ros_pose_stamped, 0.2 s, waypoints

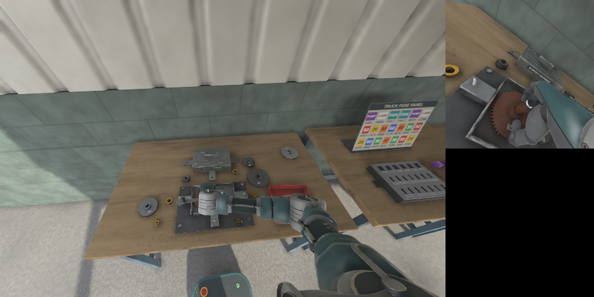R 470 30 854, 2 8 -100, 100 -6 2, 27, tips 16 18 107, 16 76 108, 6 44 75, -10 40 66, -22 39 59. Base. Head -8 47. Camera 132 -14 1569, 67 -9 -73, -14 -99 0
pose: {position: {x: 0.4698, y: 0.0301, z: 0.8539}, orientation: {x: -0.727, y: -0.686, z: -0.034, w: 0.020}}
gripper: {position: 0.0269}
thumb: {thumb_x: 0.0163, thumb_y: 0.0177, thumb_z: 0.1065}
index: {index_x: 0.0162, index_y: 0.0756, index_z: 0.1078}
middle: {middle_x: 0.0062, middle_y: 0.0436, middle_z: 0.0747}
ring: {ring_x: -0.0099, ring_y: 0.0400, ring_z: 0.0662}
little: {little_x: -0.0215, little_y: 0.0389, little_z: 0.0595}
base: {forward: 0.0000, left: 0.0000, turn_left: 0.000}
head: {pan: -0.141, tilt: 0.819}

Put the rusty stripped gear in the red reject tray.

pose: {position: {x: 0.4679, y: 0.0315, z: 0.8406}, orientation: {x: -0.726, y: -0.686, z: -0.034, w: 0.020}}
gripper: {position: 0.0209}
thumb: {thumb_x: 0.0163, thumb_y: 0.0219, thumb_z: 0.1066}
index: {index_x: 0.0172, index_y: 0.0706, index_z: 0.1078}
middle: {middle_x: 0.0062, middle_y: 0.0436, middle_z: 0.0740}
ring: {ring_x: -0.0099, ring_y: 0.0401, ring_z: 0.0657}
little: {little_x: -0.0213, little_y: 0.0389, little_z: 0.0595}
base: {forward: -0.0001, left: 0.0001, turn_left: 0.000}
